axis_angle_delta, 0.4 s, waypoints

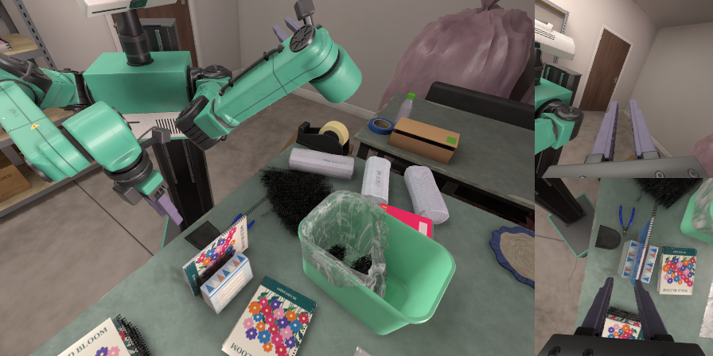R 459 96 272, -12 16 -98, 62 78 5, 34. L 209 361 558, -98 -20 7, -15 88 45, 18. Camera 832 251 708, -73 10 -68, 12 99 1

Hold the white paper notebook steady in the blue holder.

right position: 3.9 1.8 -5.0; rotation: 0.21 0.21 -0.95 8.8
left position: 1.4 -8.5 0.3; rotation: 0.32 0.20 0.93 30.9
